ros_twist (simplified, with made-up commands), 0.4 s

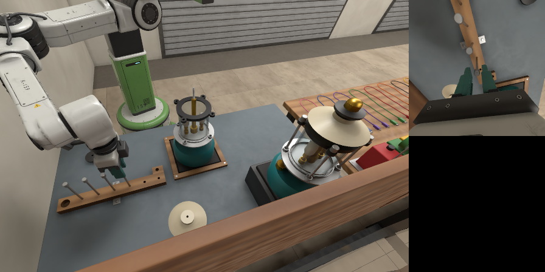R 723 -286 133, -3 2 -100, -94 34 3, 24. Base. Camera 1107 -257 637, -54 39 -75, 55 83 4

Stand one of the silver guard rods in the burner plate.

twist: {linear: {x: 0.000, y: 0.000, z: 0.001}, angular: {x: 0.00, y: -0.02, z: 0.00}}
gripper: {position: 0.014}
cmd_vel: {linear: {x: 0.000, y: 0.000}, angular: {z: 0.000}}
